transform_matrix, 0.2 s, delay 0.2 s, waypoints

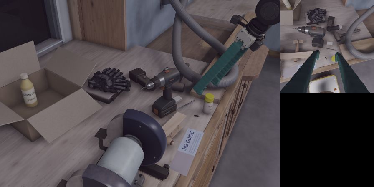R 527 -116 190, 43 -13 -89, -33 -94 -2, 87. Camera 303 872 822, 40 -71 -57, -87 -49 0
matrix: 0.839 -0.333 0.431 0.527 -0.308 -0.943 -0.129 -0.116 0.449 -0.024 -0.893 0.190; gripper: 0.087

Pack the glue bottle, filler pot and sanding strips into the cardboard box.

matrix: 0.836 -0.339 0.431 0.487 -0.303 -0.941 -0.152 -0.154 0.457 -0.004 -0.890 0.149
